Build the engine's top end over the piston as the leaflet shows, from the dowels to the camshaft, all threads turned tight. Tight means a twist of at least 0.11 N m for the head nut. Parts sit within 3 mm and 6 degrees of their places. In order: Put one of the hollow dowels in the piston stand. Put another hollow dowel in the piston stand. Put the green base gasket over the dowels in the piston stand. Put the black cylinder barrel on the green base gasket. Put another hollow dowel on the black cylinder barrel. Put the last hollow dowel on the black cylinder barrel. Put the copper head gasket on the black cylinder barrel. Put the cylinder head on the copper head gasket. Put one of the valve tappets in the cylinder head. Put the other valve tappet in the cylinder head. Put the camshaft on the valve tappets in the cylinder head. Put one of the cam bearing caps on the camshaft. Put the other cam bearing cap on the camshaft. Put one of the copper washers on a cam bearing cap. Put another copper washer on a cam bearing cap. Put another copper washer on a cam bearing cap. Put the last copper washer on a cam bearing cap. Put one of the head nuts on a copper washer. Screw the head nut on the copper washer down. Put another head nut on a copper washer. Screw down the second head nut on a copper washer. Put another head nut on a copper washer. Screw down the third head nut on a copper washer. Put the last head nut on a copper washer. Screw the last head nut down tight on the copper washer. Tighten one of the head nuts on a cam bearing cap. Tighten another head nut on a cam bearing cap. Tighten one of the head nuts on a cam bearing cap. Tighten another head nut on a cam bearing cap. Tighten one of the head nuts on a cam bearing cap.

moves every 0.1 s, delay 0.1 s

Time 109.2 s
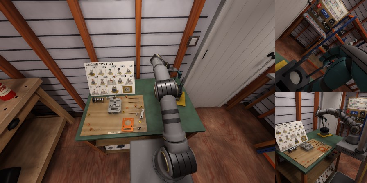C549 R568624394529595494595470491060t513503605i517575605m503576605e528576319

R500493500
hold
hold
hold
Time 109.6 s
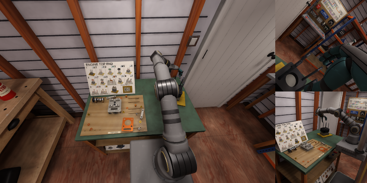C549 R568620394529595494595470491060t513503605i517575605m503576605e528575318

R501499500
R501498500
hold
hold
hold
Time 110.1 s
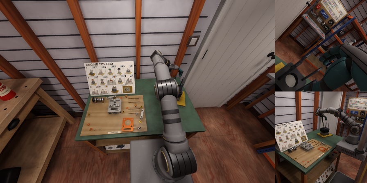C549 R568620394529595494595470491060t513503605i517575605m503576605e528575318

hold
Rt500499500i500502501m500495499
Rt499495500i498507501m500479492
Rt500490499i497510499m501467477
Rt500489498i496510498m502469464
Rt500491498m502482471
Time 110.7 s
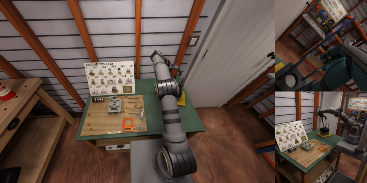C549 R568620394529595494595470491057t513496604i515584605m503548590e528575318

Rt500495499
Rm500498494
Rm500499495
hold
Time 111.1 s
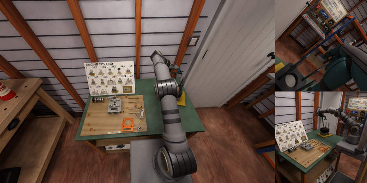C549 R568620394529595494595470491061t513489603i513589604m505537566e528575318

Rm500500497
hold
R499500499500498501500t500510502i500491502
R496500496501493504500t500515502i500485502
R491500493502486508500t500515501i500485501
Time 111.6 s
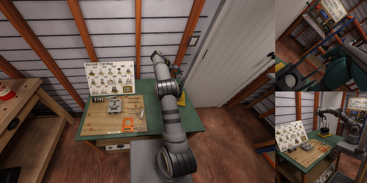C549 R568620394529595494595470491058t513491604i513587604m505537562e528575318

R487499489502480514500t500511500i500489500
R484499487501475520500t500509500i500490500
R482498486499471525500t500512500i500489500
R480498485497468527500t500511500i500489500
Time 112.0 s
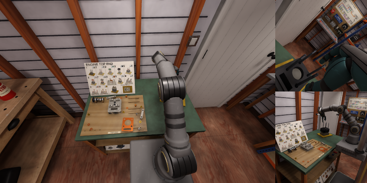C550 R563623391516599501598484512033t513507605i513570606m505537562e529565308

R479498485495466527500t500509500i500495500
R478501486493465526500t500499499i500498499
R476504486491463522500t500508498i501488497m500500499
R473509486492460518500t500503500i500497500m501500500
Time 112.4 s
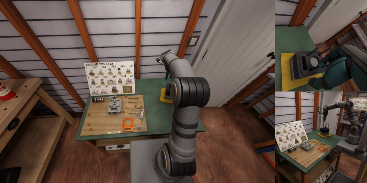C549 R555620386484599495586516549018t513518605i513561605m505536562e537553296

R470514484494458513500t500508499i500494499m500500499
R468519483497456509500t500498501i499503501m500500501
R467522481500456507500t499499500
R467524481502456505500
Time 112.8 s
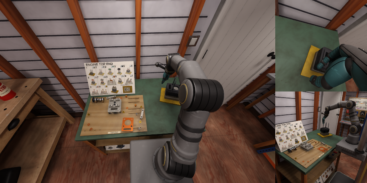C549 R544624380474594476548534581010t513523604i513554604m505536562e541551292

R467525480504456505500
R466526480505455505500i500501500
R466527480506456506500
R466528480506456507500
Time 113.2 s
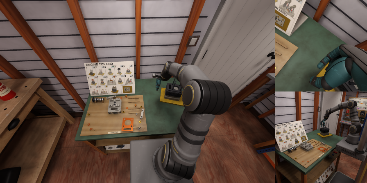C549 R533633372484594469498532595013t512521604i513557605m505536563e543550290

R466529480507456508500e519508510
R466530479507456509500e523512515
R466530479506457510500
R466531480505457511500
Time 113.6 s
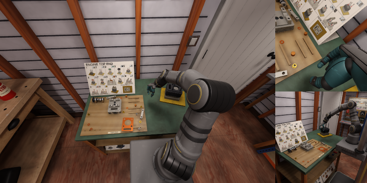C549 R521643365492595470447522582014t512521604i513558605m505536563e548553293

R466531480503457512500
R466531480501457513500
R466530480499457512500
R468528481498459510500
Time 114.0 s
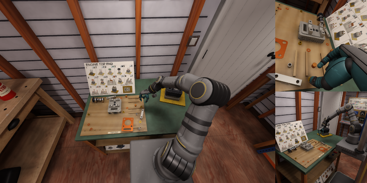C549 R508654358495595471411509545014t512521604i513558605m505536563e556561303

R472524484497464506500
R478520487497472504500
R486519492498482502500
R493516496
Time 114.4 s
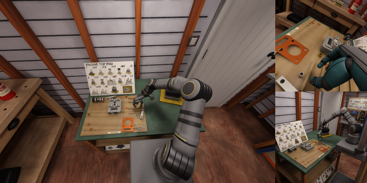C549 R498663352500594466400500501014t512521604i513558605m505536563e555574315

R498510498500497500500
R500504500
hold
hold
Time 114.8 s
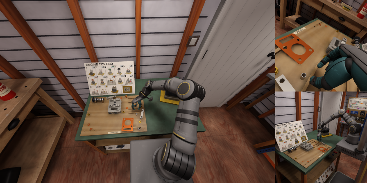C549 R496667351502594466400500493014t512521604i513558605m505536563e554578318

R501506495
R501512490
R502517486500501500500
R502518486
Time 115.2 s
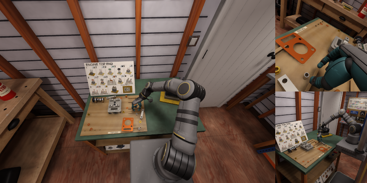C549 R497670349502594466400500493014t512521604i513558605m505536563e554578318

R501517491
R501515495
R500513499
R501510500
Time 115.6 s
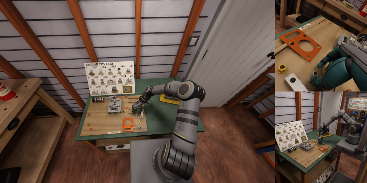C549 R497676346502594466400500494014t512521604i513558605m505536563e555580319

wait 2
R500500500
Rt501502500i500498500
Rt501504500i500496500
Rt500504500i500496500
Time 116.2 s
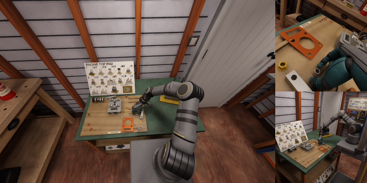C549 R497678346502594466400500494013t512521604i513557605m505536563e555582320

Rt500504500i500496500
Rt500503500i500496500
Rt500503500i500496500
Rt500503500i500495500
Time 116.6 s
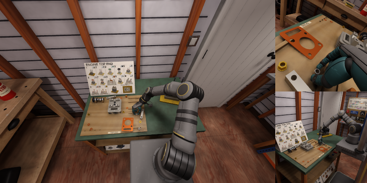C549 R497678346502594466400500494006t513526604i513553605m505536563e555582320

Rt500503500i501495500
Rt500501500
Rt500503499i501496498m500500499
Rt501507498i501493497m500500497
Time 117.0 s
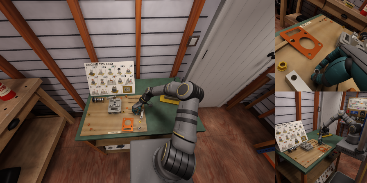C549 R497678346502594466400500494003t513527605i514549606m505536563e555582320

Ri501494498
Rt501508498m500500497
Rm500500497
hold
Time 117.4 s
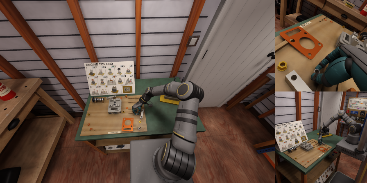C549 R497678346502594466400500494002t513528604i514548605m505537560e555582320

Ri500493497m500500497
hold
hold
R501494500t500506498i501494498m500500498
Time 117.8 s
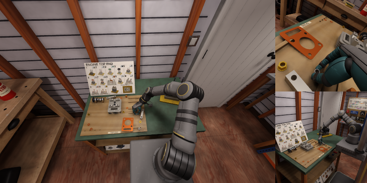C549 R497678346502594466400500494001t513529604i513548605m505537556e555582320

R501488500
R502481501500501499500m500501498
R504478504500504499500
R512475510499513498500
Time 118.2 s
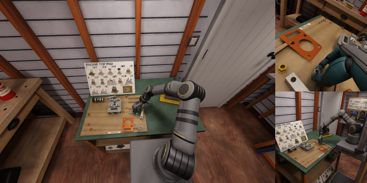C549 R497675346502594466400500494002t513528604i513548605m505537554e556579318

R521473517499522497500i501495499
R531468525499532494500
R536463529498537492500
R540459531496541491500
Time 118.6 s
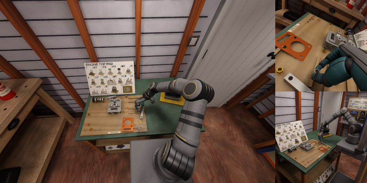C549 R503666351498594465402504517002t513529604i514549606m505538554e558572312

R541458532495542492500t501505499i501494498m500500501
R543459532495543493500
R543461532495543494500
R543463531496543496500
